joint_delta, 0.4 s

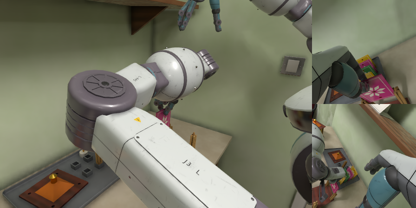R joints 28 123 43 84 134 -85 -12, 598 -417 1398, 0 0 -100, 82 57 0, 119, tips 21 -14 152, 30 130 154, 6 130 155. L joints 145 -1 -86 97 67 -100 101, 659 -278 1071, 11 0 -99, -99 -12 -11, 0, tips 22 -51 153, 25 -69 155, 9 -55 79. Torso joints 290. Base. Camera 283 417 1411, 48 -80 -37, -85 -53 4

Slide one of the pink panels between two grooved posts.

R500500500501500500500500t500500500i500500500 L463501454530464524544500t502489497i501510497m500500500 B500500500
